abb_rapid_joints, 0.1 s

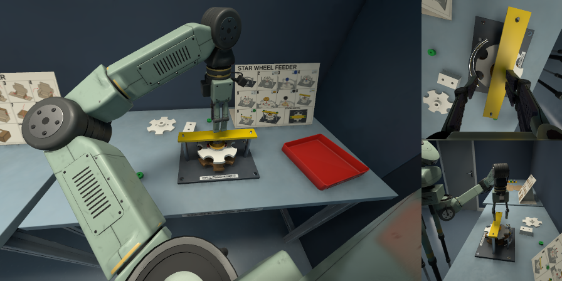R joints -26 111 62 104 62 109 10, 575 -219 183, 2 -1 -100, -99 15 -2, 56. Torso joints 607. Base. Head -25 43. Camera 230 -35 461, 66 -31 -69, -43 -90 0
MoveAbsJ [-25.6,111.2,61.8,104.4,61.8,109.4,9.8], vmax, fine, tool0;
g_MoveTo 55.9;
Set_torso [606.7];
Set_base [0.0,0.0,0.0];
Set_head [-25.2,43.4];

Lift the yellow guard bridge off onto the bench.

MoveAbsJ [-27.7,110.5,62.1,109.5,60.1,107.2,18.6], vmax, fine, tool0;
